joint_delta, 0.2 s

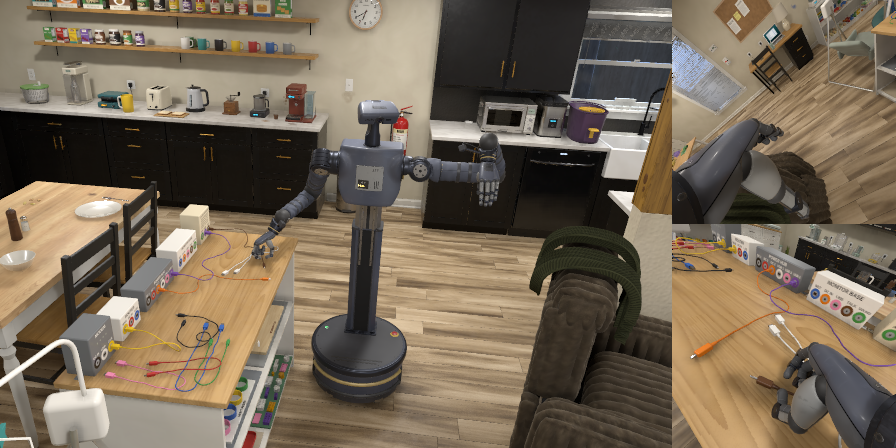R joints -45 12 31 127 7 -53 67, 264 -465 21, 33 13 -93, 36 -93 0, 7, tips 17 31 106, 18 63 108, 6 43 74, -10 40 66, -22 39 60. L joints 8 89 34 111 91 -95 20, 410 452 472, 0 0 -100, -100 0 0, 96, tips 15 12 123, 21 -106 124, 4 -106 125, -13 -107 122, -28 -104 102. Torso joints 800. Base. Camera 2347 87 1198, -90 -9 -42, -12 99 4

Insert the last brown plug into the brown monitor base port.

R502517471472471521537500t500500500i500500500m500500499r500500500l500500500 L500499500501499500500500 B500500500
